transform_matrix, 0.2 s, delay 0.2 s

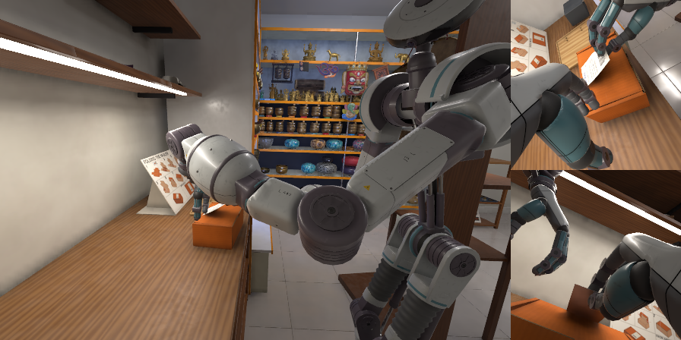R 644 -115 985, 87 14 -48, 49 -6 87, 0, tips 21 52 152, 29 68 153, 6 67 153. L 718 45 1003, 0 17 -99, -6 98 17, 69, tips 21 -13 153, 30 -102 155, 6 -103 155. Base. Camera 528 796 1316, 1 -98 -22, -100 -2 3
right matrix: -0.094 0.490 0.867 0.644 0.988 -0.065 0.143 -0.115 0.126 0.870 -0.477 0.985; gripper: 0.000; thumb: 0.021 0.052 0.152; index: 0.029 0.068 0.153; middle: 0.006 0.067 0.153
left matrix: -0.998 -0.058 -0.002 0.718 -0.058 0.983 0.172 0.045 -0.008 0.172 -0.985 1.003; gripper: 0.069; thumb: 0.021 -0.013 0.153; index: 0.030 -0.102 0.155; middle: 0.006 -0.103 0.155
base: 0.000 0.000 0.000

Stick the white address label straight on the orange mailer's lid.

right matrix: -0.073 0.583 0.809 0.631 0.985 -0.084 0.149 -0.115 0.155 0.808 -0.568 0.967; thumb: 0.022 0.062 0.148; index: 0.029 0.059 0.150; middle: 0.006 0.062 0.151
left matrix: -0.998 -0.058 -0.002 0.718 -0.058 0.983 0.173 0.045 -0.009 0.172 -0.985 1.004; thumb: 0.021 -0.013 0.154
